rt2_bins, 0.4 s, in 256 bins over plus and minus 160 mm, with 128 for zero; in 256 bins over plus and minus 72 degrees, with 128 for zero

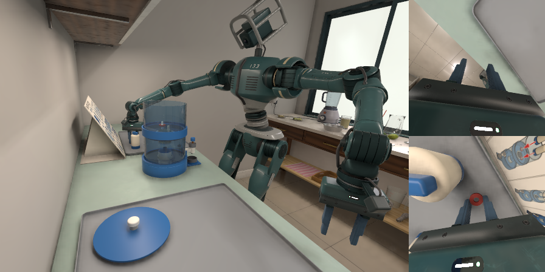R 554 -422 16, 0 1 -100, 82 -58 0, 28. L 429 617 84, 1 0 -100, 42 -91 1, 46. Base. Camera 913 715 407, -59 -75 -28, -80 60 6

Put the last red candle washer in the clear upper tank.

0 128 130 178 128 128 128 255 128 128 128 128 128 128 148 128 128 128
